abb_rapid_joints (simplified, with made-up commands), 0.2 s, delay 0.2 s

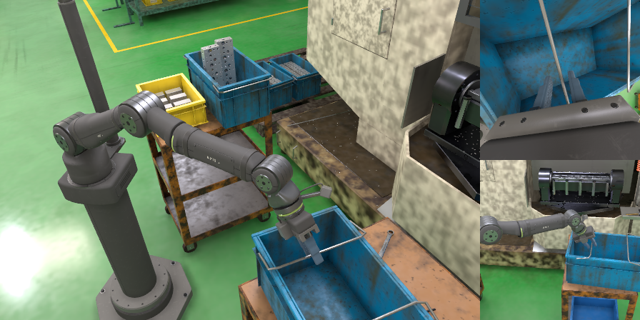R joints -67 69 23 -4 57 123, 386 814 967, 26 45 -86, 75 47 47, 32. Camera 979 810 1709, -77 -20 -61, -19 98 -7
MoveAbsJ [-66.7,68.5,23.5,-4.1,57.2,122.6], v10, fine, tool0;
g_MoveTo 31.9;

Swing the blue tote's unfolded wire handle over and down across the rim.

MoveAbsJ [-66.9,60.8,31.3,-4.3,57.1,122.9], v200, fine, tool0;
g_MoveTo 97.7;
